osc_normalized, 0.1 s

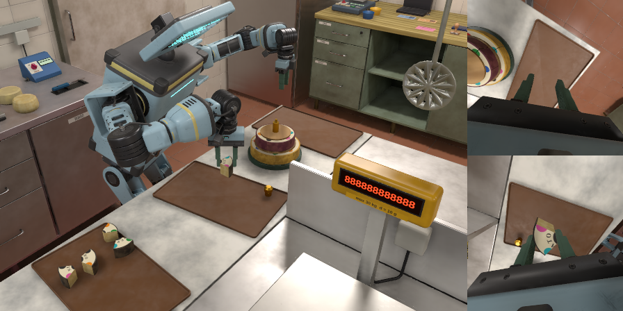R 447 -252 203, 0 -1 -100, -92 -39 0, 40. L 425 384 212, 0 0 -100, 1 100 0, 44. Base. Camera 961 -1341 1003, -34 77 -54, 91 41 -1

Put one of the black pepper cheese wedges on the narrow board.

[0.018, 0.168, 0.002, 0.003, 0.003, -0.042, 0.32, 0.000, 0.000, 0.000, 0.000, 0.000, 0.000, 0.20, 0.000, 0.000, 0.000]
